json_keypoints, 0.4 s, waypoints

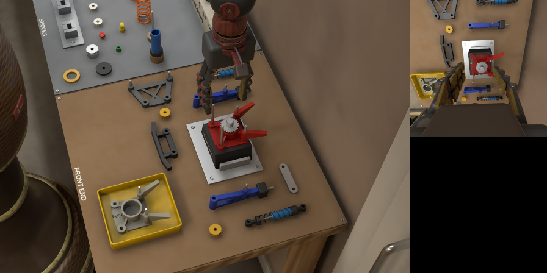R 674 6 167, 0 0 -100, 89 45 0, 69. Camera 738 -822 1191, -7 57 -82, 99 15 2
{"arm": {"points": [674.1, 5.9, 286.8, 634.5, -13.7, 166.8, 713.8, 25.9, 166.9]}}

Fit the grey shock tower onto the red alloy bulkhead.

{"arm": {"points": [541.8, 73.4, 243.1, 495.5, 49.9, 123.0, 588.7, 96.5, 123.1]}}
